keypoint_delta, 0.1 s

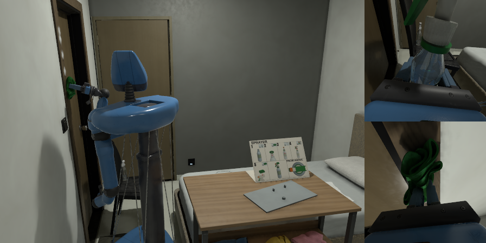R -767 229 1798, -90 -31 -29, 30 0 -95, 13. L -615 1102 1894, 11 18 98, 99 1 -11, 56. Base. Camera 1735, -1 27 96, 100 2 0

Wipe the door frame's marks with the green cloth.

R497456500505492495502492505 L498501499489499502510500500 B500500500
